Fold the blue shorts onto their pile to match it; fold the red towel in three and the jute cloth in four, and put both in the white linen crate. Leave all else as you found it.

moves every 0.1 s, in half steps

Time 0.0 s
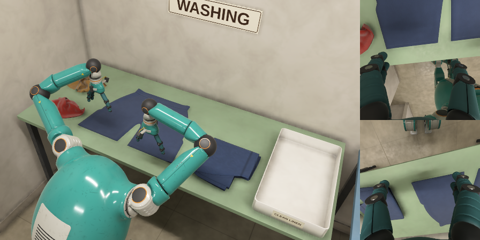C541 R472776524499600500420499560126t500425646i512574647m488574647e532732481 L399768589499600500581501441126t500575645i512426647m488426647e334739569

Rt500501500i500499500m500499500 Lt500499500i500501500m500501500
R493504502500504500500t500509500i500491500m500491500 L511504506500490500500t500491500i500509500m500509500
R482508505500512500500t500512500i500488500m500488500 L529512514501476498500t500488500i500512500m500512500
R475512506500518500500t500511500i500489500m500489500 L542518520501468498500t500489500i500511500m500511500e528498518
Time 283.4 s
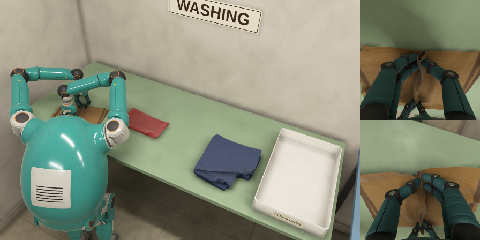C541 R349820607499600500402499517002t500494647i512512647m488513647e422745615 L356819647500600500599500483003t500511646i512489647m488493648e288749621

Rt500507497i500496498m500496498 Lt500498499i500507499
Rt500511495i500494497m500494497 Lt500497499i500503499m500504499
Rt500511495m500493497 Lt500494498i500504498m500507498
Ri500493498 Lt500491496i500506497m500510497
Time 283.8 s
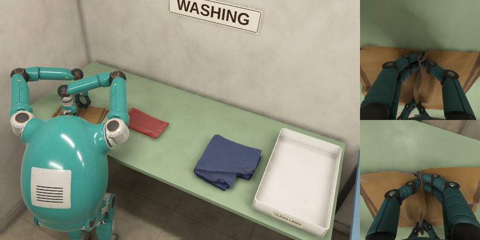C541 R349820607500600500402500517000t500495646i512511647m488513647e422745615 L356819647500600500599500483001t500511646i512491647m488494648e288749621

Rt500510496 Lm500509496
Rm500493498 Lt500491496
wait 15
R501504498t500511495i500492497m500491497 L499504502t500489495i500507497m500509496
R501502498t500517491i500487495m500487495 L499500502t500484493i500511495m500513494
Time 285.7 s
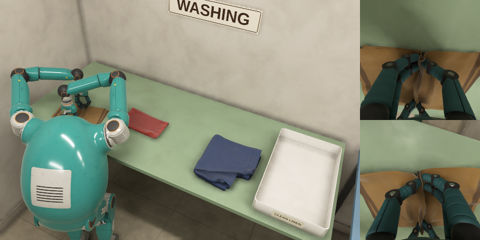C541 R349820607500600500402500518000t500495646i512512647m488513647e422745615 L356819647500600500599500483000t500510646i512492646m488495647e288749621

R500498500t500518490i500486494m500485494 L499496502t500482491i500513494m500515493
R500492500t500518490 L499492502
R501482498i500486494 L500482500
R501472498 L500472500
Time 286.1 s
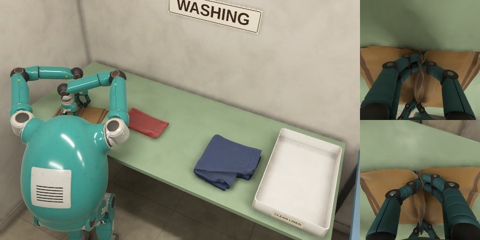C541 R349817607500600500402500517000t500496645i512511646m488512647e422744615 L356817647500600500599500483000t500509645i512492646m488495647e287748620

R501462498 L502464501
R500454500 L500458500e501474492
R499448502 L500452500
R500446500500498500500e504470489 L499448502
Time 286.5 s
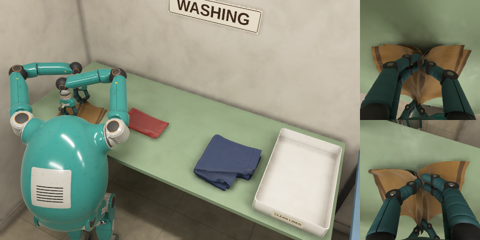C541 R349807607500600500402500517000t500496645i512510646m488512646e423740613 L356807647500600500599500483000t500508645i512493646m488495647e288744619

R502440501500496500500e506468487 L501442504500496500500
R503436503500494500500e508470488 L503438505500494500500
R507430504500494500500e511470487 L504432508500494500500
R510428503500494500500e509470486 L503426509500494500500
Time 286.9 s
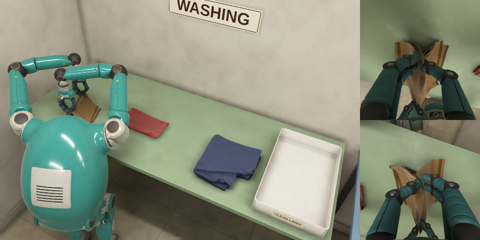C541 R350792608500600500401500513000t500496645i512510646m488512646e425733610 L356793648500600500599500487000t500508645i512494646m488495647e289738617

R511430504498494499500e509472486 L503428509500494500500
R513432506498494499500e511474487 L503432509500494500500
R515440507500494500500e511476487 L501440509500494500500
R515448507503492499500 L500448506500492500500
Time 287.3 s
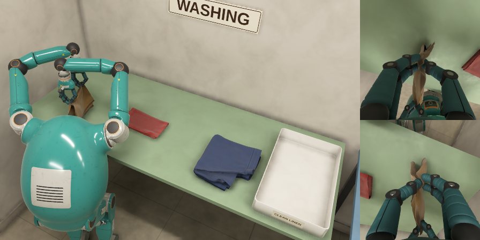C541 R353778609500600500400500508000t500496645i512510646m488512646e427727607 L357778650500600500600500492000t500508645i512494646m488495647e292732615

R515456507503484499500 L498456506502484501500
R516462509503476497500 L496462507504478499500
R517464512505474497500 L494466506505476497500
R519466513507474498500 L491466508505474497500
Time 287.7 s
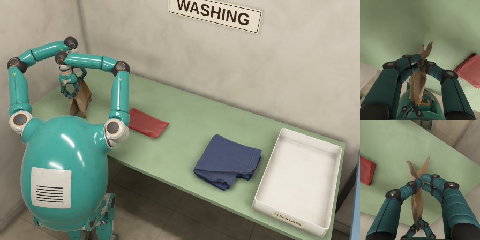C541 R357770612501600503400501491000t500496645i512510646m488511646e429725606 L356770652501600503600498508000t500508645i512494646m488495647e292729614

R521468513505476497500 L489466509505474497500
R525470514506476496500 L487468508507474498500
R526470517506474496500 L485472508507474498500
R526472517505474497500 L485474508505474497500
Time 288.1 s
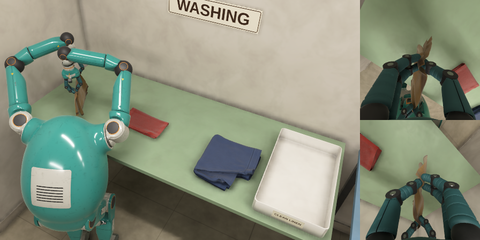C541 R362763615502600508404505472000t500497645i512510646m488511646e433723605 L353763653502600508596496528000t500508645i512494646m488495647e291726611

R526474517505474497500e521492492 L487474508505474497500
R528476518507474498500 L487476508505474497500
R527478519508474496500 L489478509505474497500
R529482522506474496500 L489480507505476497500
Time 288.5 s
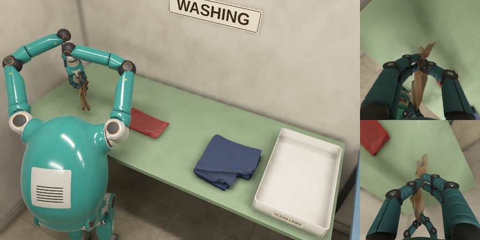C541 R368758619502599513411508454000t500497645i512510646m488511646e437722604 L350758655502599512588492546000t500508645i512494646m488495647e290723609

R529486522505474497500 L491484508507476498500
R527486521505476497500 L494488506507474498500e497484489
R527488519506476496500 L497490503505474497500
R527492521506474496500 L499492502506474496500
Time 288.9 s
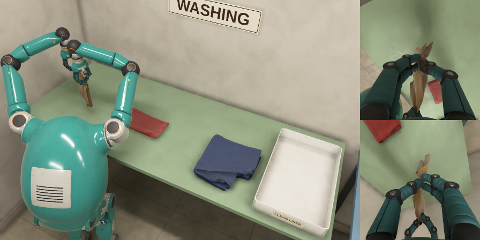C541 R374755624502598518422512439000t500497645i512510646m488511646e442723604 L349755656501598517578488562000t500508645i512494646m488495647e289721607

R526494523504474493500 L501494503506476496500
R526494523504476493500 L504494501504476493500
R526494523506476494500e518500495 L504492501505476491500
R527494526507476492500e520492490 L504492501505476491500
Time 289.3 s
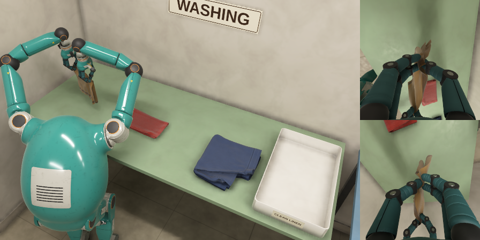C541 R380754630503598522436519426000t500497645i512510646m488511646e446724604 L350754657503598522564481574000t500508645i512494645m488495647e288720606

R527494526507476492500e520486485 L506494500504474493500
R527494528504476493500e520492490 L509496499506474494500e500500500
R529494528504476493500 L509496499506476494500e498508506
R528496530507476492500 L509496499504476493500
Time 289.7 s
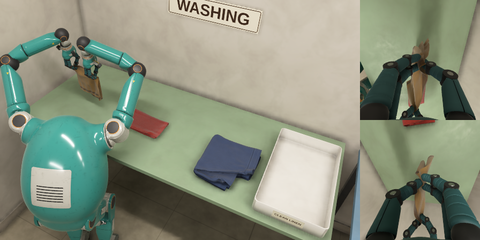C541 R386752635504597526450524417000t500497645i512510646m488511646e450723602 L351753657504596526550475583000t500508645i512494645m488495647e288720606

R528496530507474492500 L511496497504476493500
R528496530504474493500 L514496496504476493500
R530496531504476493500 L516496497505476491500e505502504
R529498533507476492500 L515498499507474492500e506508508
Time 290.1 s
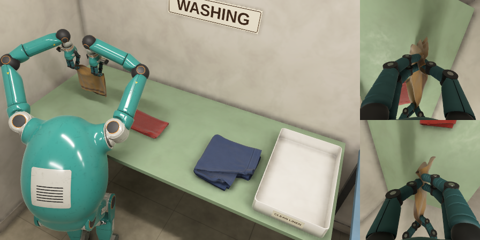C541 R393752643504595531470531410000t500497645i512510646m488511646e454725602 L354752656504595531530469590000t500508645i512494645m488495647e289719606

R529498533507476492500 L516500497506474494500
R529498533506476494500 L518498495504476493500
R531498535506476494500 L521498494504476493500
R527500532504476493500 L521500494504478493500
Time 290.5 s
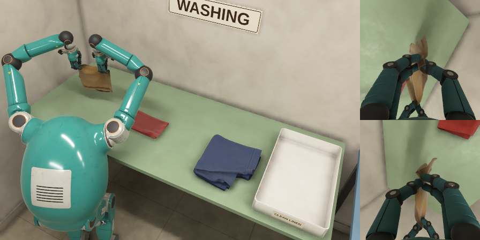C541 R399751651503593536489536407000t500497645i512510646m488511646e459728602 L358752656503593536511464593000t500508645i512494645m488495647e291719607

R517500520504484495500 L513500498504486495500
hold
hold
hold
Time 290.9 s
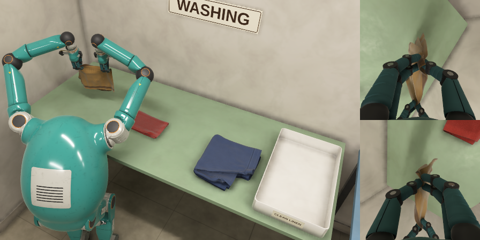C541 R401751653503593538494538408000t500497645i512510646m488511646e460729602 L360751656503593537506463593000t500508645i512494645m488495647e292719607

hold
hold
hold
hold
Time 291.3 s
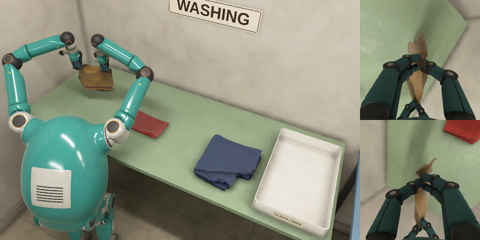C541 R401751652503593538494538408000t500497645i512510646m488511646e460729602 L360751656503593537506463593000t500508645i512494645m488495647e292719607

hold
hold
hold
hold
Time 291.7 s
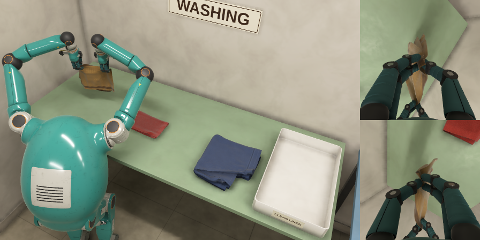C541 R401751652503593538494538408000t500497645i512510646m488511646e460729602 L360751656503593537506463593000t500508645i512494645m488495647e292719607

hold
hold
hold
hold
hold
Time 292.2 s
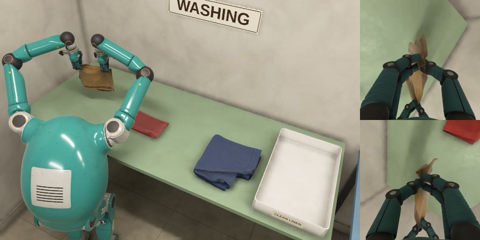C541 R400751652503593538494538408000t500497645i512510646m488511646e460729602 L360751656503593537506463593000t500508645i512494645m488495647e292719607

hold
hold
hold
hold
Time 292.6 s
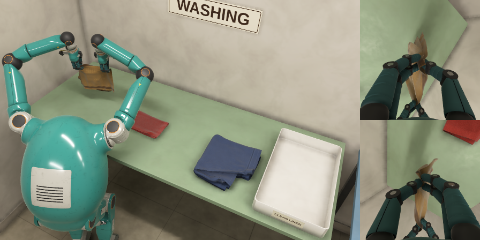C541 R400751652503593538494538408000t500497645i512510646m488511646e460729602 L360751656503593537506463593000t500508645i512494645m488495647e292719607

B500499499
B499496496
B497491491
B496485487
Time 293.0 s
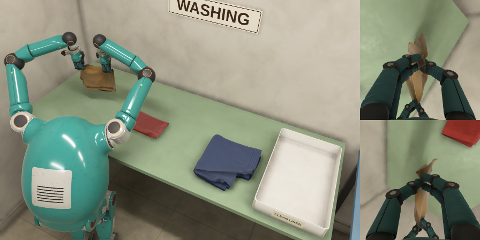C541 R405751651504593538492538408000t500497645i512510646m488511646e463729600 L364752655504593537508463592000t500508645i512494645m488495647e295719607

B495481483
B493477480
B492473476
B491470474
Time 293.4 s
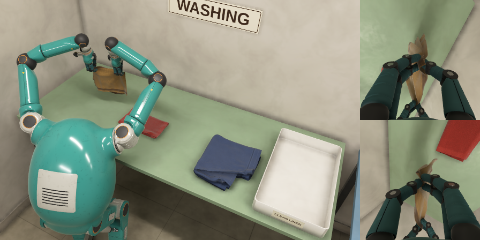C541 R424751644506593537486538408000t500497645i512510646m488511646e477729590 L384752651506593537514463592000t500508645i512494645m488495647e310719608

B490468471
B490466469
B490465468
B489464467
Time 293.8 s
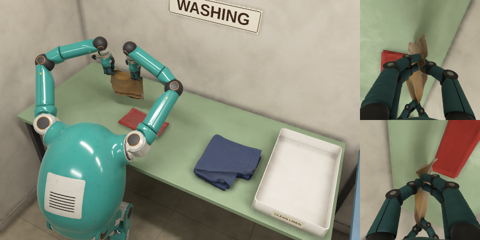C541 R447751634509593537479538410000t500497645i512510646m488511646e498729574 L408751644509593536522463590000t500508645i512494645m488495647e333719607

B489463467
B489464467
B489465468
B489466470
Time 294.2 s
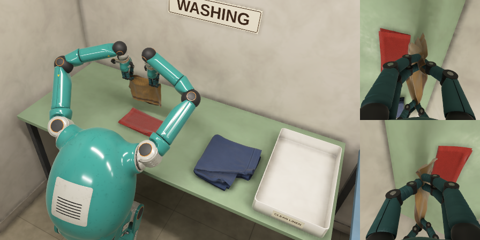C541 R477751618513593535469538413000t500497645i512510646m488511646e518729555 L439752632513593535532463587000t500508645i512494645m488495647e358719604

B490468472
B492472474
B493475477
B494478480
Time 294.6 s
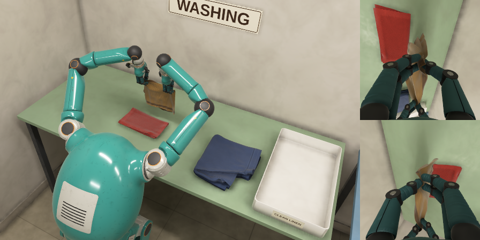C541 R495751606515593535463538415000t500497645i512510646m488511646e533729538 L457751623515593534538463585000t500508645i512494645m488495647e377719600

B495482484
B496487488
B497492493
B499496497
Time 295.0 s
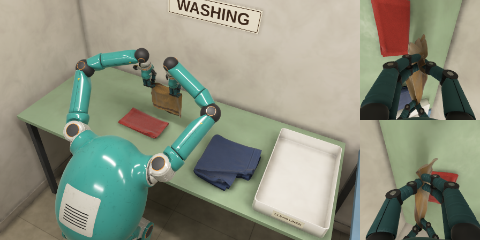C541 R504751598517593534459538417000t500497645i512510646m488511646e540729529 L467751617516593534541463583000t500508645i512494645m488495647e386719597

hold
B500498500
B500495500
B500492500
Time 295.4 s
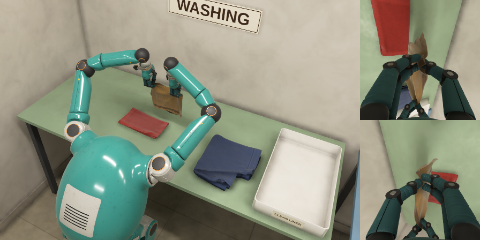C541 R505751598517593534459538417000t500497645i512510646m488511646e541729529 L468751616517593533541463583000t500508645i512494645m488495647e387719597

B501490500
B501488499
L500500500 B500486499
B500484500
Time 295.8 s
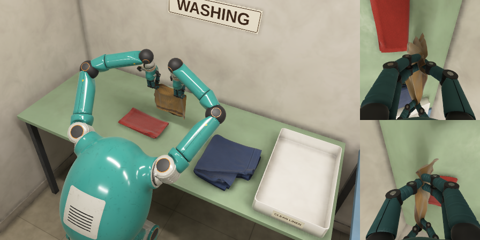C541 R510751596517593534459538417000t500497645i512510646m488511646e546729526 L474752614517593533541463583000t500508645i512494645m488495647e392719595

B501482500
B501481500
B501479500
B500476499
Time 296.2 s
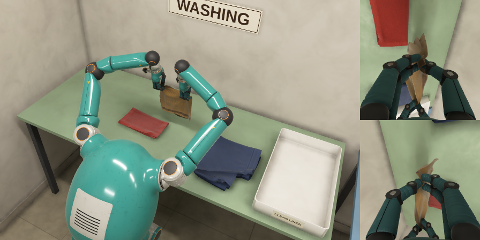C541 R518751592517593534459538417000t500497645i512510646m488511646e553729523 L482751610517593533541463583000t500508645i512494645m488495647e400719591

B500474499
B501473499
B501472500
B501470500
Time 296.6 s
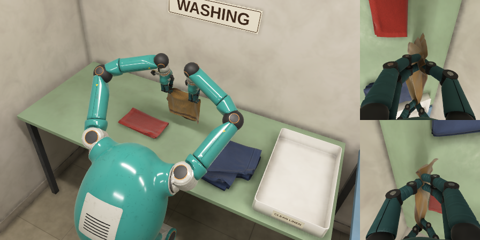C541 R530751587517593534459538417000t500497645i512510646m488511646e564729518 L493752605517593533541463583000t500508645i512494645m488495647e411719586

B501468500
B501467499
B501466499
B501465499
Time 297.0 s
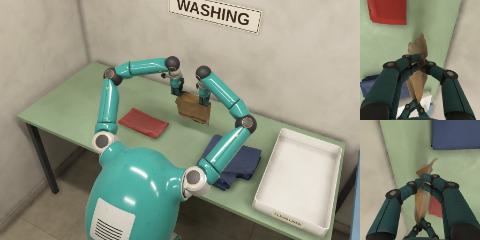C541 R543751580517593534459538417000t500497645i512510646m488511646e577729511 L507751599517593533541463583000t500508645i512494645m488495647e424719580

B501463500
B501462500
B502462499
B502462499
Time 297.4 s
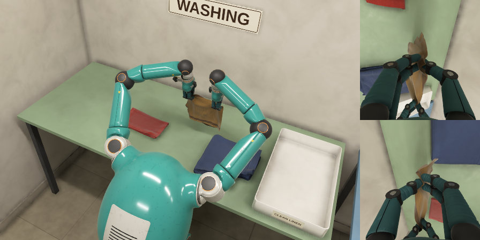C541 R559751573517593534459538417000t500497645i512510646m488511646e592729504 L522751592517593533541463583000t500508645i512494645m488495647e439719573

B501461499
B501460499
B501460499
B501460500
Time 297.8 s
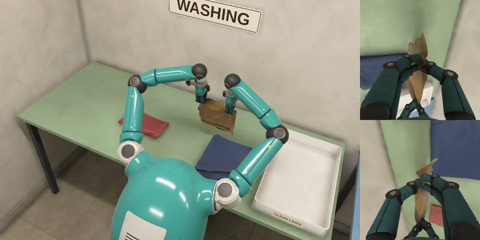C541 R575751565517593534459538417000t500497645i512510646m488511646e608729497 L538751584517593533542463583000t500508645i512494645m488495647e455719566

B501460500
B501460499
B502460499
B502460499
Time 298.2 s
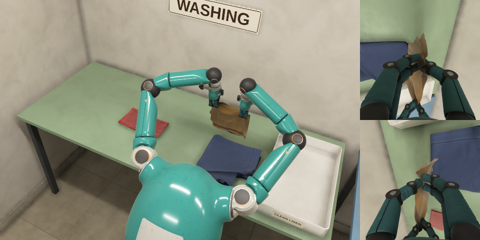C541 R589751559517593534458538417000t500497645i512510646m488511646e624729489 L552751577517593533542463583000t500508645i512494645m488495647e471719559

B501461499
B501462499
B501462500
B501463500
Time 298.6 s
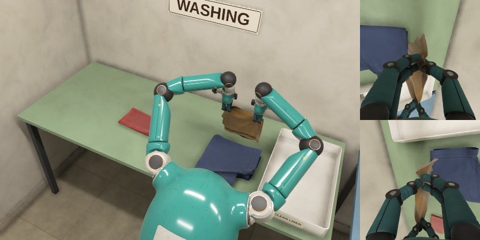C541 R604751551517593534458538417000t500497645i512510646m488511646e640729481 L568751570517593533542463583000t500508645i512494645m488495647e487719551

B501464499
B501465499
B501466500
B501467500
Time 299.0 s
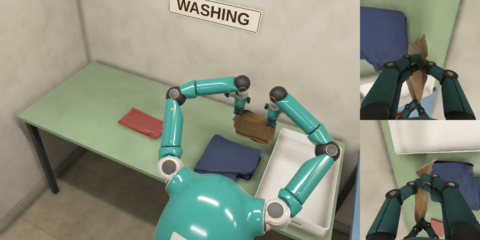C541 R620751544517593534458538417000t500497645i512510646m488511646e654729474 L584751562517593533542463583000t500508645i512494645m488495647e501719545

B501468499
B501470499
B501472499
B501474500
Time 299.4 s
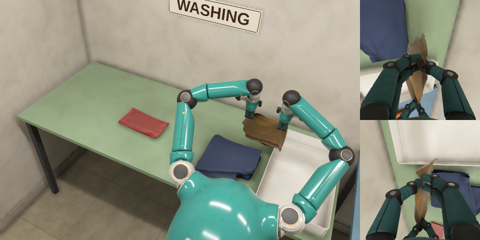C541 R632751538517593534458538418000t500497645i512510646m488511646e666729468 L596751557517593533542463583000t500508645i512494645m488495647e513719539

B501475500
B501477500
B501479499
B500480499
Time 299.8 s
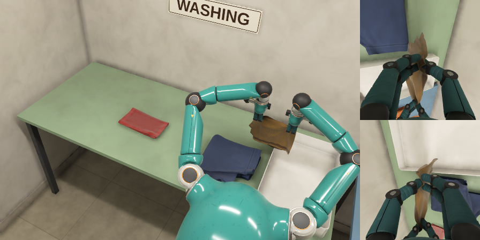C541 R641751534517593534458538418000t500497645i512510646m488511646e675729464 L605751553517593533542463583000t500508645i512494645m488495647e523719535

B500482500
B501485500
B501487500
B500489500
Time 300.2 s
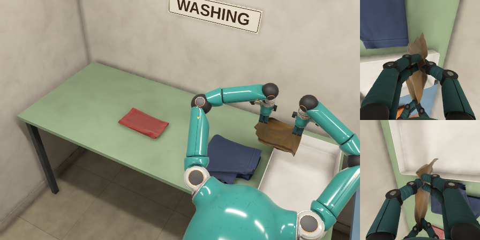C541 R647751531517593534458538418000t500497645i512510646m488511646e681729461 L610751550517593533542463583000t500508645i512494645m488495647e529719532

B500491500
B500493500
B500496500
B500498500
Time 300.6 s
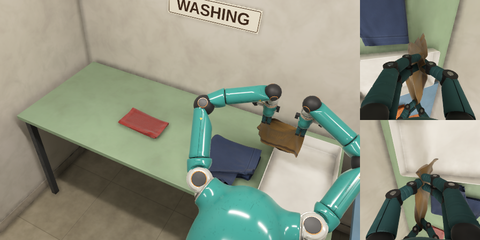C541 R650751530517593534458538418000t500497645i512510646m488511646e684729459 L613751548517593533542463583000t500508645i512494645m488495647e532719530

hold
B500499500
B500498500
B500497500
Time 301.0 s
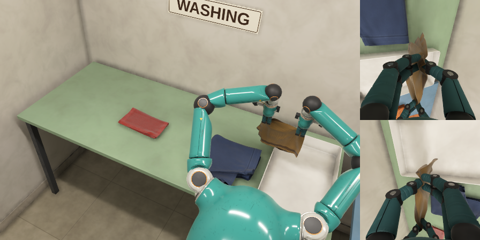C541 R650751529517593534458538418000t500497645i512510646m488511646e685729459 L614751548517593533542463583000t500508645i512494645m488495647e532719530

B500496500
B500495500
B501495500
B501494499
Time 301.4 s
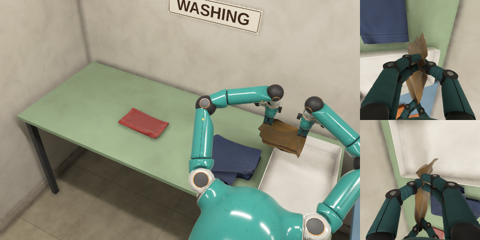C541 R652751528517593534458538418000t500497645i512510646m488511646e686729458 L616751547517593533542463582000t500508645i512494645m488495647e534719529

B500493499
B500492500
B500492500
B500491500
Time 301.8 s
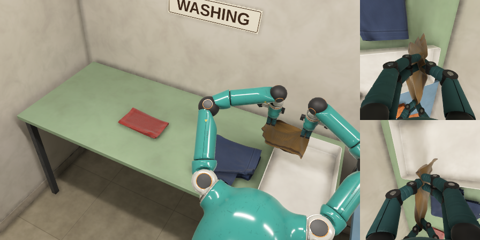C541 R655751527517593534458538418000t500497645i512510646m488511646e689729457 L619751546517593533543463582000t500508645i512494645m488495647e537719528

B500491500
B501490500
B501490500
B500490500
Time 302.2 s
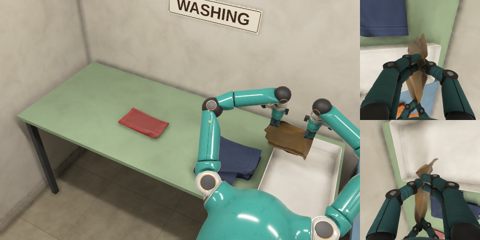C541 R659751525517593533458538418000t500497645i512510646m488511646e693729455 L623751544517593533543463582000t500508645i512494645m488495647e541719526

B500489500
B500489500
B500489500
B500490499
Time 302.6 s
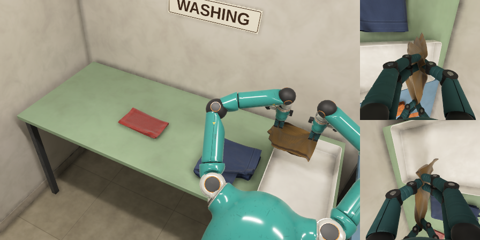C541 R664751523517593534458538418000t500497645i512510646m488511646e698729453 L627751542517593533543463582000t500508645i512494645m488495647e545719524

B501490499
B501490500
B500490500
B500490500
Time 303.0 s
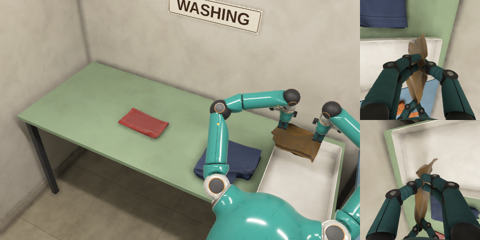C541 R668751521517593533458538418000t500497645i512510646m488511646e702729451 L631751540517593533543463582000t500508645i512494645m488495647e549719522

B500491500
B500491500
B500492500
B501493500
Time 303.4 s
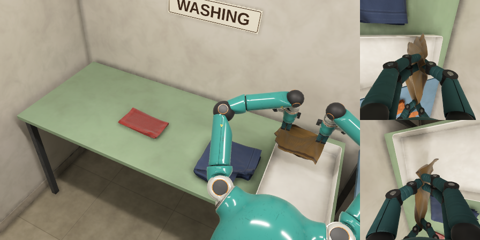C541 R671751519517593534458538418000t500497645i512510646m488511646e705729449 L635751538517593533543463582000t500508645i512494645m488495647e553719520

B501493500
B500494500
B500495500
B500496500
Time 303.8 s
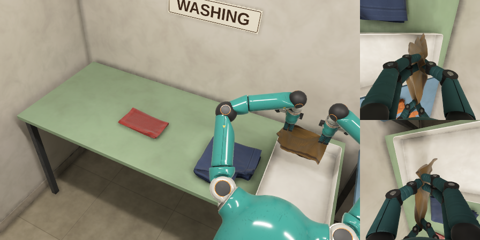C541 R673751518517593534458538418000t500497645i512510646m488511646e708729448 L637751537517593533543463582000t500508645i512494645m488495647e555719519

B500497500
B500498500
B500498500
hold
